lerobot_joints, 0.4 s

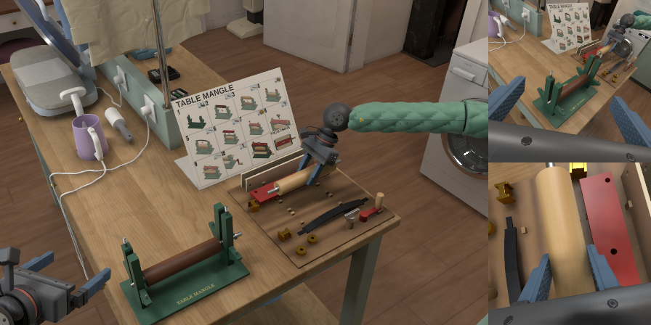R joints 90 56 -96 99 -69 63 -50, 807 -251 96, 3 49 -87, 100 -5 0, 43. L joints -45 83 62 119 -47 49 -41, 629 471 365, 53 -76 -37, -82 -58 0, 110. Torso joints 686. Base. Camera 1 536 1032, 64 -45 -62, -58 -81 -1
{"right_j1.pos": 89.9, "right_j2.pos": 55.8, "right_j3.pos": -95.6, "right_j4.pos": 98.9, "right_j5.pos": -68.7, "right_j6.pos": 63.4, "right_j7.pos": -50.3, "right_grip.pos": 39, "left_j1.pos": -45.2, "left_j2.pos": 82.7, "left_j3.pos": 62.2, "left_j4.pos": 118.9, "left_j5.pos": -47.0, "left_j6.pos": 49.4, "left_j7.pos": -41.0, "left_grip.pos": 100, "t1.pos": 685.8, "forward.pos": 0.0, "left.pos": 0.0, "turn_left.pos": 0.0}

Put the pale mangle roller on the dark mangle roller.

{"right_j1.pos": 90.5, "right_j2.pos": 55.7, "right_j3.pos": -96.0, "right_j4.pos": 98.8, "right_j5.pos": -68.3, "right_j6.pos": 63.4, "right_j7.pos": -50.5, "right_grip.pos": 30, "left_j1.pos": -45.2, "left_j2.pos": 82.7, "left_j3.pos": 62.2, "left_j4.pos": 118.9, "left_j5.pos": -47.1, "left_j6.pos": 49.4, "left_j7.pos": -41.0, "left_grip.pos": 100, "t1.pos": 685.8, "forward.pos": -0.1, "left.pos": 0.2, "turn_left.pos": 0.0}
